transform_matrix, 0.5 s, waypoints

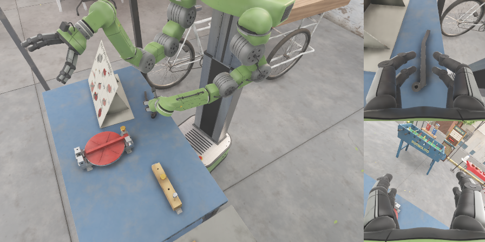R 753 -155 1318, 93 -3 -36, 15 -88 46, 126, tips 18 -74 147, 18 74 147, -18 74 147, -18 -74 147. L 370 -124 868, -21 -74 -64, -96 28 0, 33, tips 19 25 146, 18 -25 146, -18 -25 147, -18 25 146. Base. Camera 858 557 1768, -45 -41 -79, -71 70 4
right matrix: 0.325 0.147 0.934 0.753 0.479 -0.877 -0.029 -0.155 0.815 0.457 -0.355 1.318; gripper: 0.126; thumb: 0.018 -0.074 0.147; index: 0.018 0.074 0.147; middle: -0.018 0.074 0.147; ring: -0.018 -0.074 0.147
left matrix: -0.184 -0.959 -0.214 0.370 -0.616 0.282 -0.735 -0.124 0.766 -0.003 -0.643 0.868; gripper: 0.033; thumb: 0.019 0.025 0.146; index: 0.018 -0.025 0.146; middle: -0.018 -0.025 0.147; ring: -0.018 0.025 0.146
base: 0.000 0.000 0.000

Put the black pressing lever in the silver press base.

right matrix: 0.325 0.147 0.934 0.754 0.479 -0.877 -0.029 -0.155 0.815 0.457 -0.356 1.318
left matrix: -0.181 -0.960 -0.213 0.360 -0.614 0.279 -0.738 -0.169 0.768 -0.003 -0.640 0.830; thumb: 0.019 0.025 0.147; middle: -0.018 -0.025 0.146; ring: -0.018 0.025 0.147
